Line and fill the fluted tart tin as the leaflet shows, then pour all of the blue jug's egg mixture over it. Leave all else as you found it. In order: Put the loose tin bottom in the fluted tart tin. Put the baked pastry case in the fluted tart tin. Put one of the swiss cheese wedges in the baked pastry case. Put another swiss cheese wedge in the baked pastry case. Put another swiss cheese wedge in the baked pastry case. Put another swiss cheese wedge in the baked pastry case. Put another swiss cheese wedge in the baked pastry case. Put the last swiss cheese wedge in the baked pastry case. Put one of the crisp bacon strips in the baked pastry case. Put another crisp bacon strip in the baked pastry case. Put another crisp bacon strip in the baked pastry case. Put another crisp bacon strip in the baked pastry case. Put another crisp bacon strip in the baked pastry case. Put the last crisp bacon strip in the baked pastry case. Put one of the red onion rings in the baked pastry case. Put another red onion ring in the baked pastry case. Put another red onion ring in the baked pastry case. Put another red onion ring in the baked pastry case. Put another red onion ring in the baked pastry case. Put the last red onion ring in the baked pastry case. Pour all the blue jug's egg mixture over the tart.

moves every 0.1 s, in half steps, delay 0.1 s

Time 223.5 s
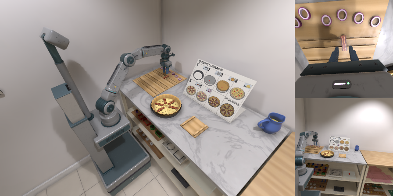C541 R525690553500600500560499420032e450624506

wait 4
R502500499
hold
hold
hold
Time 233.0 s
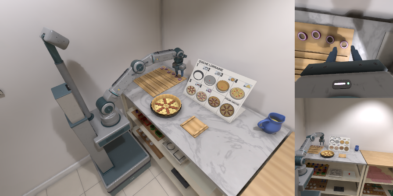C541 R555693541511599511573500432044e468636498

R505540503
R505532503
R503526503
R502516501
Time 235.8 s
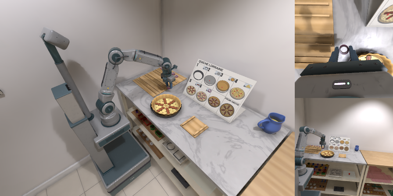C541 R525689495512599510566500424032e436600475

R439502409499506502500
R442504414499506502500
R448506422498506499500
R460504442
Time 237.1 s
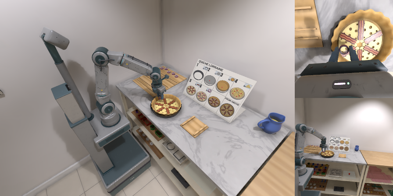C541 R507691468512599509560500420032e421593460

R501534502
R500528500
R500522500
R500512500
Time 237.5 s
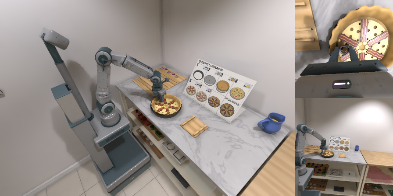C541 R507698468512599509560500420032e424594462

R500504500501500498514
R500500500500500500504
R500500500500500500500
hold
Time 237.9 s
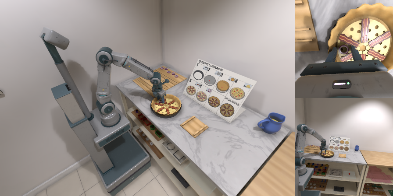C541 R507700468512599509560500420045e425594463

hold
hold
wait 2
R499476502
R500454506
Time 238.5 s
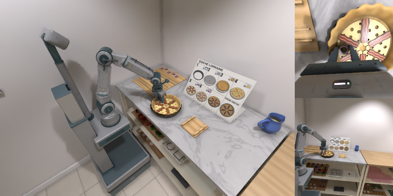C541 R507700468512599509560500420036e425594463

R510442525501498498500
R520452549502498499508
R530468580502496499500e511506530
R536482599503494497500
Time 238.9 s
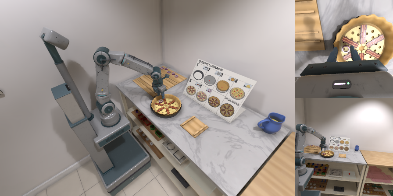C541 R509690473513599509561500421045e422593462

R541492610503494497500
R544494609503496497500
R542496608503494497500
R541496610503494495500
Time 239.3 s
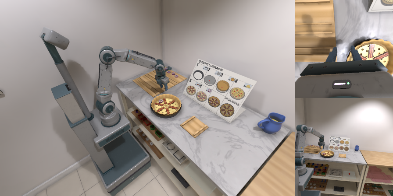C541 R517688494514598512564500423044e428596471

R541498610505494495500
R543500611505494495500
R541502610503494495500
R541504610503494495500
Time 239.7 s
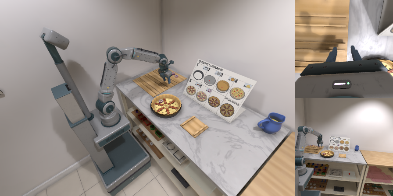C541 R525687516516598515567500426044e435602481

R542504608503494497500
R544506609505494497500e542552561
R543508611505494495500
R541510610503494495500
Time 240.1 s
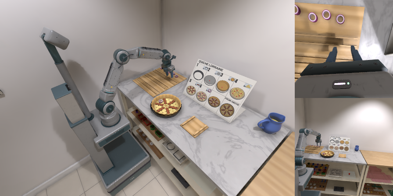C541 R533688538518597517570500428044e444611493

R539512603503496495500
R537512595503496497500
R529508572505496497500
R520506549
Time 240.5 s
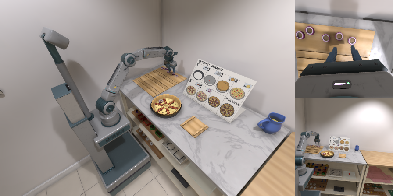C541 R541691559520596520572500431044e453625504

R508500523
hold
hold
R500500500
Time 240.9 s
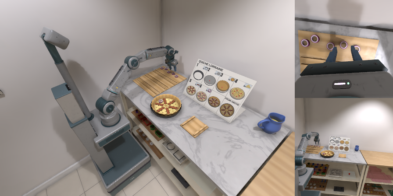C541 R544691566520596521573500432044e457631507

hold
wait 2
R505516503
R508534508
R509546513
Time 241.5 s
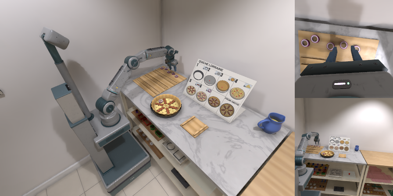C541 R544692566520596522573500432044e457631507

R507542512
R508534508
R507526506
R503514503
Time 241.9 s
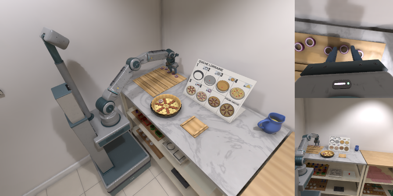C541 R546701568520596522573500432044e459636509

hold
hold
R500500500500500500485
R500500500
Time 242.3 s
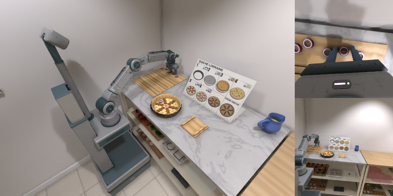C541 R546702569520596522573500432044e460637509

hold
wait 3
R499476496
R497456487
R494450459
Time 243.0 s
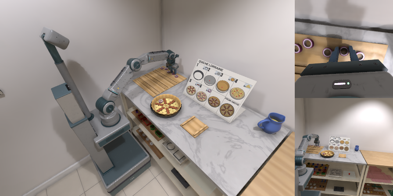C541 R546702569520596522573500432032e460636509

R490466427500502500500
R485476401500504500500
R482482390500506500500
R482488388e461434450
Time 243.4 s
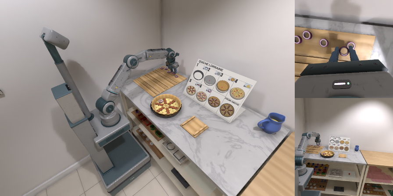C541 R544693556520595522572500431032e455625502

R483488386498504499500e465444451
R483488386498504499500
R483488386500506500500
R483492386499506502500
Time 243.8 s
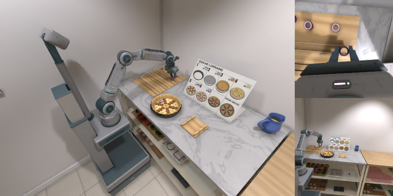C541 R541691533522595521570499429032e447612491

R482494388499504502500
R482494388499504502500
R483494386500504500500
R483496386498504499500
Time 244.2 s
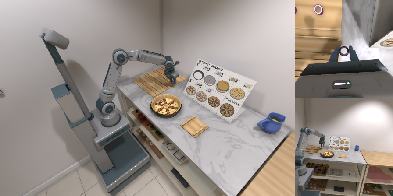C541 R537689511522595520568500426032e442604480

R482496388498504499500
R482498388500506500500
R483500386
R483502386499504502500
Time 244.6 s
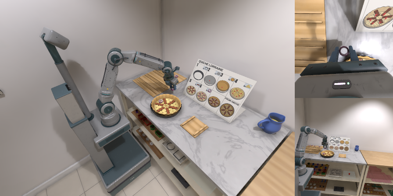C541 R534688488523595519565500424032e438599470

R484502388499504502500
R484504388500506500500
R482504388500506500500
R483504392
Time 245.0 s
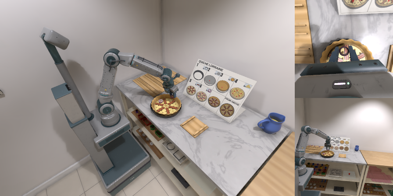C541 R530689465523595519563500422032e436597462

R486504403498504499500
R489502425
R491502450
R496502474
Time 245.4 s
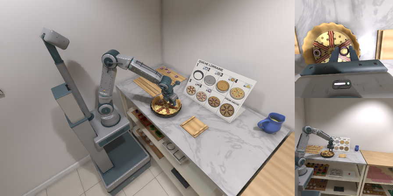C541 R527690445524595518561499421032e435597457

hold
R500500500500502500500
hold
hold
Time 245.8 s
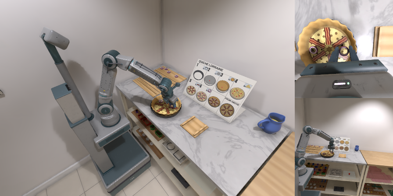C541 R527690442524595518561499420032e436597456

hold
R501516498
R501530498
R501540498
R501536498500502500500
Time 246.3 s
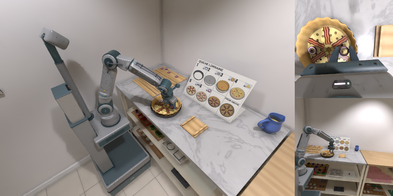C541 R527693442524595518560500420032e437597456

R500530500
R500522500
R500512500
R500506500500500500505
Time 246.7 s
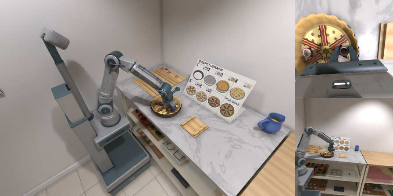C541 R527699442524595517559500420032e440599456

hold
R500500500
hold
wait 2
R499476502
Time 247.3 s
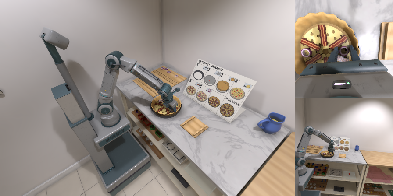C541 R527700442524595517559500420037e440599456

R500454506
R505442528500502500500e476490514
R510450554500504500508
R517468585499506502500
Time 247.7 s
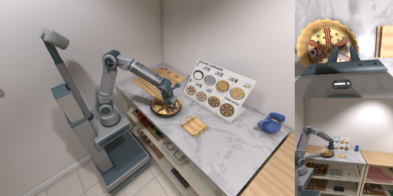C541 R527691445524595517559500419037e437597457

R519484600500508500500
R522494611500510500500
R522494613500510500500
R521494615500510500500
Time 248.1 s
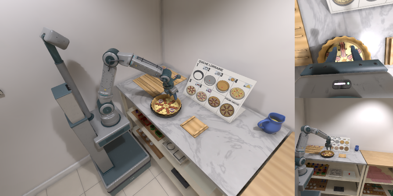C541 R531688465525596515554499416045e435597463

R522496613500510500500
R522498613500510500500
R522500613500510500500
R523502616502510501500
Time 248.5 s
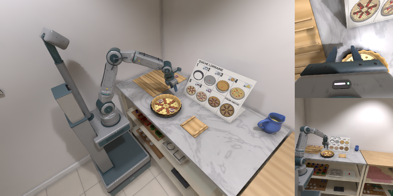C541 R536687488526596513548499412045e437599472

R522502613502510501500
R522504611500510500500e520534565
R522504613500508500500
R523506616500508500500
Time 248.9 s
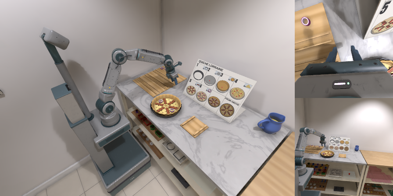C541 R540688511527596512541500409045e441605483

R524508614501510498500
R524510614501510498500
R522510613501510498500
R522510605500510500500
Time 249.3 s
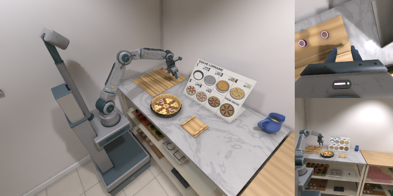C541 R545689535528596510535499406045e446615497

R520510596500508500500
R515508576500506500500
R509506552
R504502524502502499500
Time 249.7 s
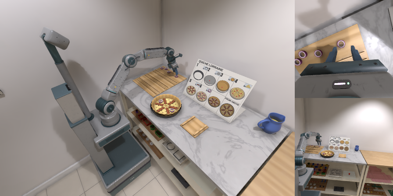C541 R548692552528596508530499405045e453627507

hold
R500500500
hold
hold
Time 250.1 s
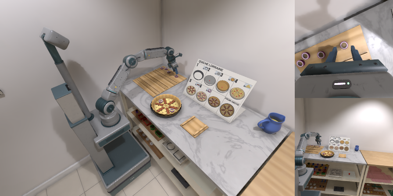C541 R548692554528595509529500404045e453629508

hold
R506516502
R512532503
R514542504
R512540503
